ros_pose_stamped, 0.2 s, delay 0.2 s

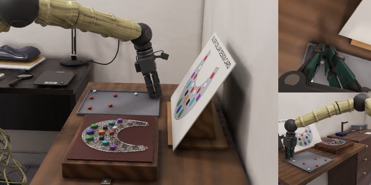R 873 67 871, 25 4 -97, 17 -98 1, 13. Base. Camera 1123 -1292 1380, -21 91 -35, 97 23 1
pose: {position: {x: 0.8729, y: 0.0668, z: 0.8708}, orientation: {x: -0.988, y: -0.087, z: -0.126, w: 0.007}}
gripper: {position: 0.0128}
base: {forward: 0.0000, left: 0.0000, turn_left: 0.000}

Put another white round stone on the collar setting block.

pose: {position: {x: 0.8723, y: 0.0429, z: 0.9014}, orientation: {x: -0.989, y: -0.083, z: -0.126, w: 0.007}}
gripper: {position: 0.0080}
